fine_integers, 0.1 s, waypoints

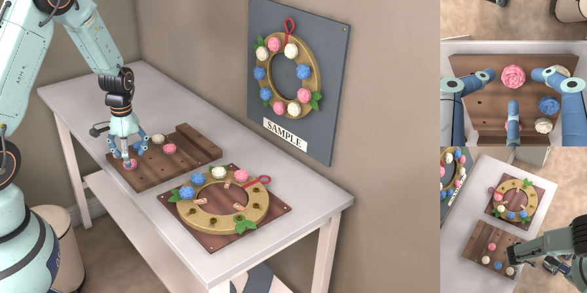R 273 284 39, 0 0 -100, 17 99 0, 59, tips 0 -38 147, 33 19 147, -33 18 146. Base. Camera 253 -860 790, 22 81 -55, 96 -27 -2
27251,28372,3864,2699,31265,-35,5944,0,-3777,14664,3282,1868,14684,-3282,1842,14647,0,0,0

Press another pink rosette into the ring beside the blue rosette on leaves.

27250,28371,3114,2693,31267,-20,5000,0,-3277,14664,2782,1568,14684,-2882,1642,14647,24,44,0
